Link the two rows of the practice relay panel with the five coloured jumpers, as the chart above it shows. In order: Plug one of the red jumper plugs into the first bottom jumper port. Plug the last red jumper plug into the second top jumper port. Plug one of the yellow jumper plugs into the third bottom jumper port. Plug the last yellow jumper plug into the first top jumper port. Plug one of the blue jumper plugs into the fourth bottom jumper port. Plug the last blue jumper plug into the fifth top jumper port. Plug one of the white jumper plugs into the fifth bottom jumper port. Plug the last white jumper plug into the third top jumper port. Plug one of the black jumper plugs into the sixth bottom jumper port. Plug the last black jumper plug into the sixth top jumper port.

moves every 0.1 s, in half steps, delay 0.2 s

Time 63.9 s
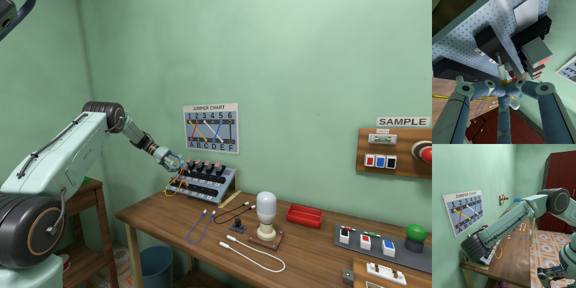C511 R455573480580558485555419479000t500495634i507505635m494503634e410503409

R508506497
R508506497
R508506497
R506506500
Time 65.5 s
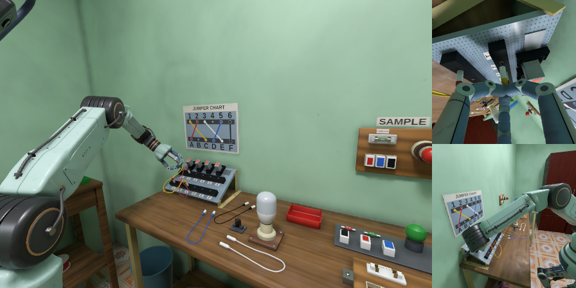C511 R454571486573568496568428512000t500496633i507505634m494504634e412499406

hold
hold
R503508503
R506512505
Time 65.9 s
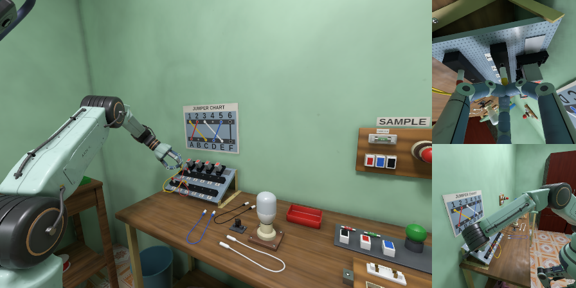C511 R453571486573569497568428513000t500496633i507505634m494504634e412498406

R506518508
R506520508
R506524508
R509528511
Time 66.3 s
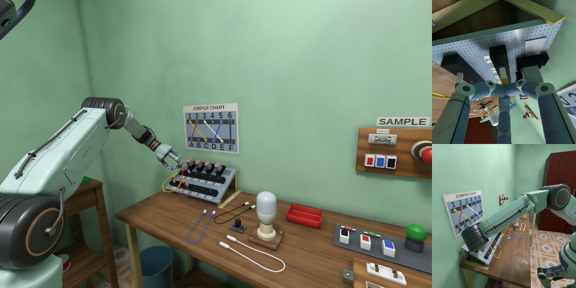C511 R454572487573568497568428513000t500497633i506506634m494504634e412500407

R510532512
R511532515t500520481i473482469
R511534515
R511530515
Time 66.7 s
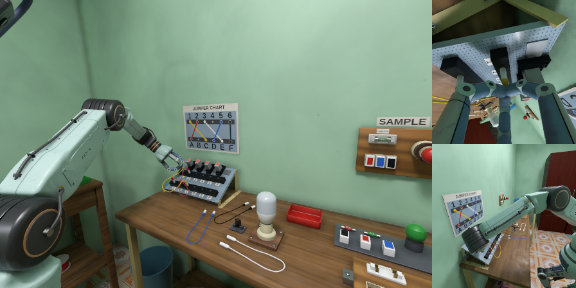C511 R454573487573568497568428513000t500497632i506506634m494505633e412501408

R506522511m526483471
R505512507
R503506503
R501500501
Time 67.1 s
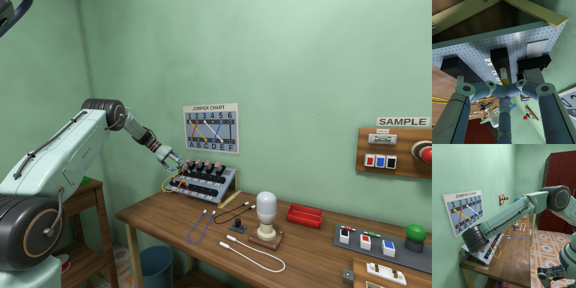C511 R454573487573569497568428513000t500497633i506506634m494505633e412501408

R500496500m526483470
R499494499
R499494499
hold
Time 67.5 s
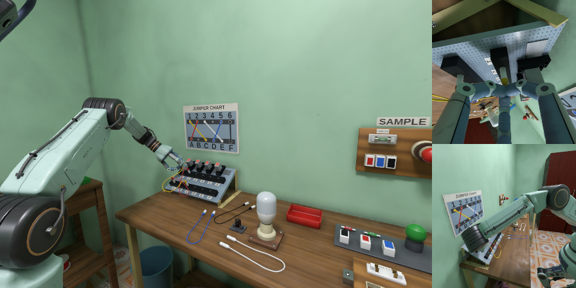C511 R454573487573569496568428513000t500497633i507506634m494504634e412500407

hold
Rt500520481m526484470
Rt500513486i479486477m520488478
Rt500500495i493494491m506496492
Rt500491499i504501498m495502498
Rt500490500i506503499m493504499
R499498499t500491501i506504499m493505500
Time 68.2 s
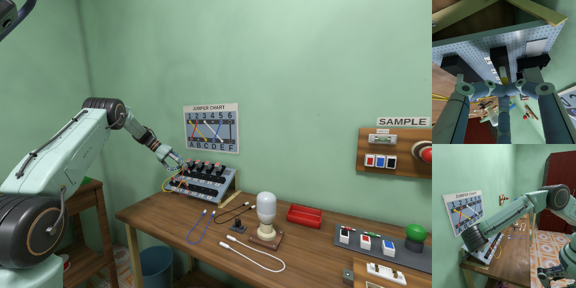C511 R454572486573568496568428513000t500494632i508504633m494503633e412500407

Rt500496501i504502501m496503501
Ri501501500
R500500500t500498499i502501500m498501500
R497496500t500498500m498501500
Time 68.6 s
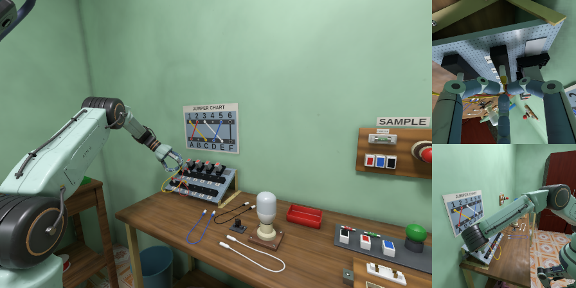C511 R454572486573568496568428513014t500485633i513507633m487507632e412500407

R492492500
R487484505
R484472512
R480460519
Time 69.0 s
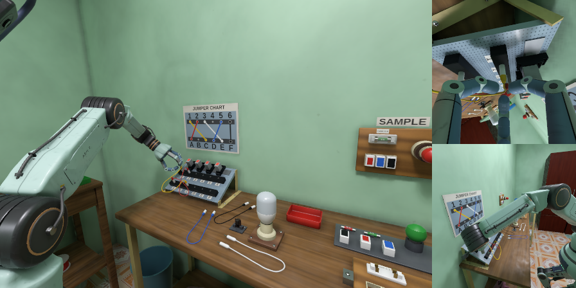C511 R452570487573568497568428513018t500483633i515508632m485508632e411499407

R478454515501500501500
R496466478505504507500
R522484434508508515500
R541504410511512524500
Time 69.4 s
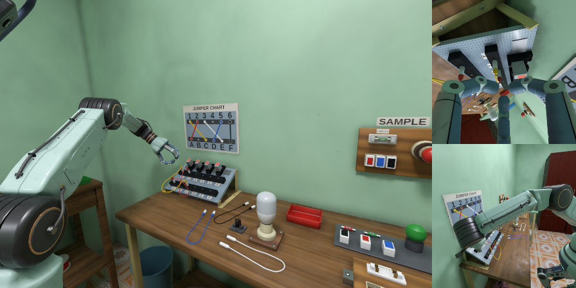C511 R449562487571570497570429511018t500483633i515508632m485508632e410497405

R545520406513514528500
R548528409511516529500
R550530407511518529500
R551532408511518529500
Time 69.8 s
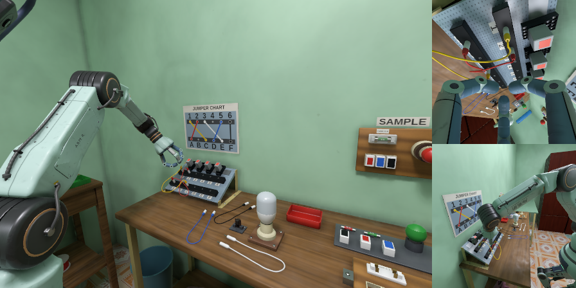C511 R458565467556583497583444498018t500483633i515508632m485508632e420479389

R552534407510518531500
R552536410508518529500
R552538410508518529500
R551540414507518528500
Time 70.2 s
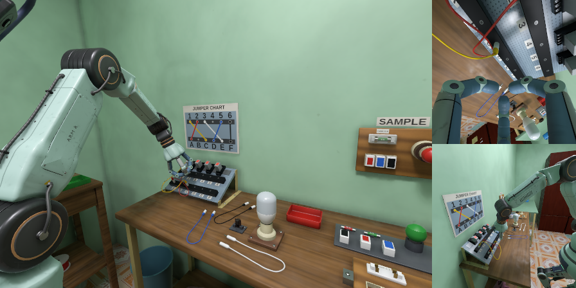C511 R470575444534594499592467480018t500483633i515508632m485508632e427471376

R551544414504520528500
R550550416504520528500
R547552421504518528500
R535548440503516524500
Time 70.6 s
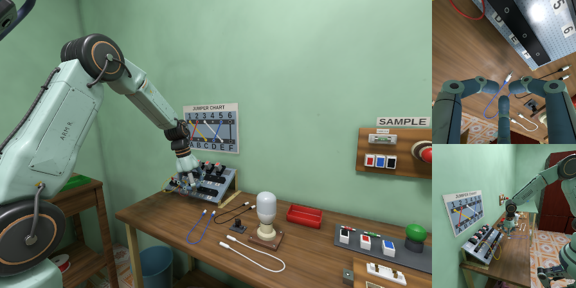C511 R479584427515599500593486467018t500483633i515508632m485508632e434469369

R524540462501514520500
R511522483501508511500
R501508496
hold
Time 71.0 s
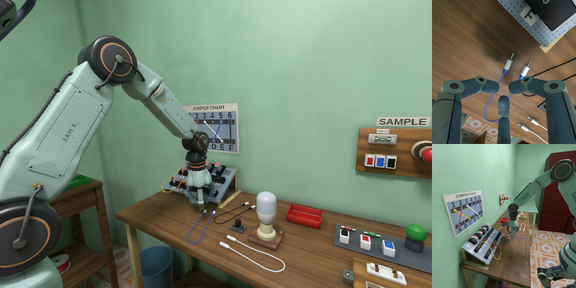C511 R484592418500600501590500457018t500483633i515508632m485508632e441471369

hold
R500516500500496500500
R500532500500494500500
R500540500500494500500
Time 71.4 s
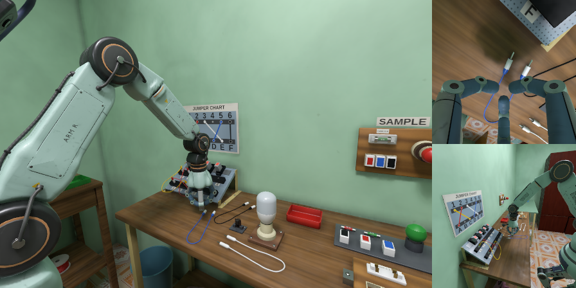C511 R484593418500600501591500458018t500483633i515508632m485508632e442472370

R500540500499494499500
R500530500
R500522500
R500510500
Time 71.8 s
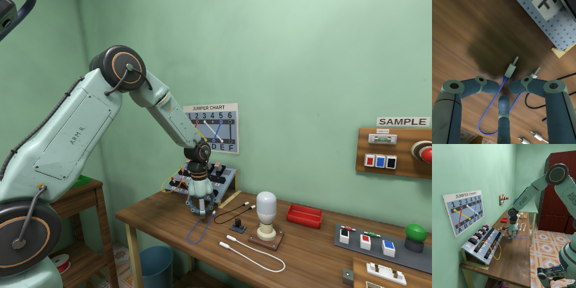C511 R484602418501600500592499462018t500483633i515508632m485508632e444475373

hold
hold
R500502500t500506500i496498500m504498500
hold
Ri496498500m504498500
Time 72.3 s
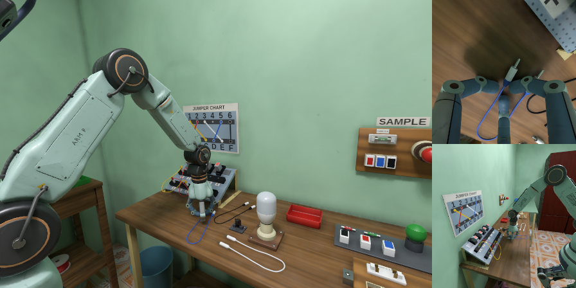C511 R484603418501600500592499462017t500484633i514508632m486508632e445476374

Rt500505500i496498500m504498500
Rt500505500i496498500m504498500
Rt500505500i496498500m504497500
Rt500506499i496497500m505497500
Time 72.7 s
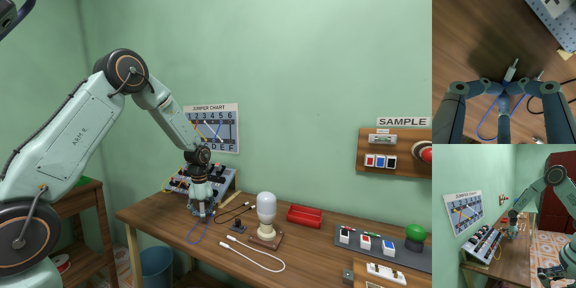C511 R484603418501600500592499462005t500491633i509506633m490506633e445476374

Rt500506499i496497500m505497499
Rt500504499i496496500m506497499
Rt500501498i495496499m502499498
Ri495495499
